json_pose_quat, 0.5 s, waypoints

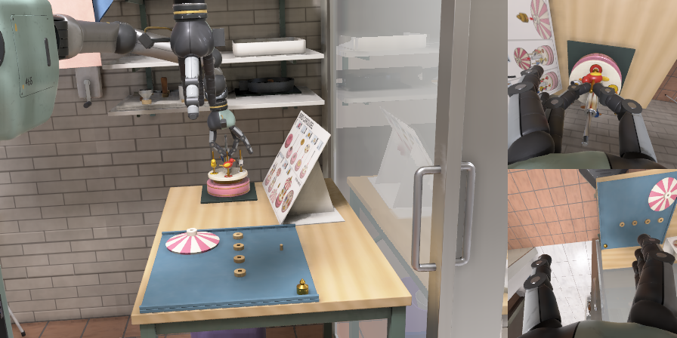R 474 -152 443, 0 0 -100, 0 100 0, 126, tips 0 -75 145, 23 74 147, 0 74 147, -23 74 147. L 487 622 159, 11 1 -99, -99 -7 -11, 1, tips 0 9 144, 23 -78 145, 0 -9 146, -23 -78 145. Base. Camera 570 -1144 591, 0 96 -27, 100 -1 -4
{"right": {"position": [0.474, -0.152, 0.443], "rotation": [0.001, 0.000, -1.000, 0.001], "gripper": 0.126, "thumb": [0.000, -0.075, 0.145], "index": [0.023, 0.074, 0.147], "middle": [0.000, 0.074, 0.147], "ring": [-0.023, 0.074, 0.147]}, "left": {"position": [0.487, 0.622, 0.159], "rotation": [0.042, -0.731, 0.681, -0.036], "gripper": 0.001, "thumb": [0.000, 0.009, 0.144], "index": [0.023, -0.078, 0.145], "middle": [0.000, -0.009, 0.146], "ring": [-0.023, -0.078, 0.145]}, "base": [0.000, 0.000, 0.000]}

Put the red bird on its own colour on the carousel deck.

{"left": {"position": [0.487, 0.622, 0.153], "rotation": [0.047, -0.728, 0.683, -0.039], "gripper": 0.000, "thumb": [0.000, 0.003, 0.142], "middle": [0.000, 0.000, 0.142]}}
